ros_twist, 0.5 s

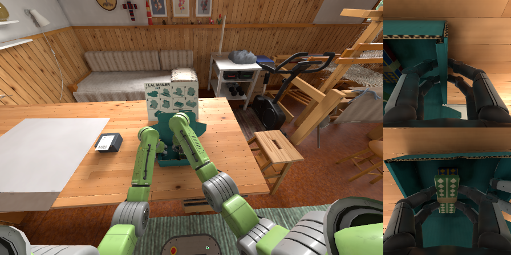R 573 17 945, 18 -1 -98, 1 100 -1, 37, tips 18 -26 146, 18 27 146, -18 23 145, -18 -23 145. L 583 162 892, 29 -1 -96, 3 100 0, 3, tips 19 5 144, 18 -14 142, -18 -13 143, -18 6 143. Base. Head -4 45. Camera 112 -5 1575, 71 -5 -71, -7 -100 0

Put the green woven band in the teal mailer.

right_twist: {linear: {x: 0.000, y: 0.001, z: -0.065}, angular: {x: 0.00, y: 0.00, z: 0.00}}
right_gripper: {position: 0.029}
right_thumb: {thumb_x: -0.001, thumb_y: -0.053, thumb_z: 0.020}
right_index: {index_x: 0.000, index_y: 0.072, index_z: 0.034}
right_middle: {middle_x: 0.000, middle_y: 0.062, middle_z: 0.028}
right_ring: {ring_x: 0.000, ring_y: -0.062, ring_z: 0.026}
left_twist: {linear: {x: 0.000, y: 0.000, z: 0.000}, angular: {x: 0.00, y: 0.00, z: 0.00}}
left_gripper: {position: 0.000}
left_thumb: {thumb_x: 0.001, thumb_y: 0.040, thumb_z: 0.024}
left_index: {index_x: 0.000, index_y: -0.050, index_z: 0.028}
left_middle: {middle_x: 0.000, middle_y: -0.056, middle_z: 0.030}
left_ring: {ring_x: 0.000, ring_y: 0.056, ring_z: 0.036}
cmd_vel: {linear: {x: 0.000, y: 0.000}, angular: {z: 0.000}}
head: {pan: 0.00, tilt: 0.00}
